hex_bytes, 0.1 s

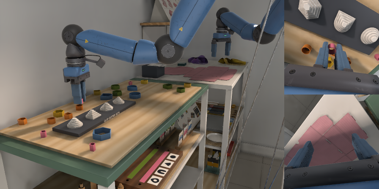R 458 183 1447, 0 100 0, -89 0 -45, 94. L -230 257 839, 0 100 1, -25 1 -97, 19. Base. Camera 335, -1 28 96, 100 2 0

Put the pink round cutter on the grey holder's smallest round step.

80080080080080080000085B92E803800800800D94800800800
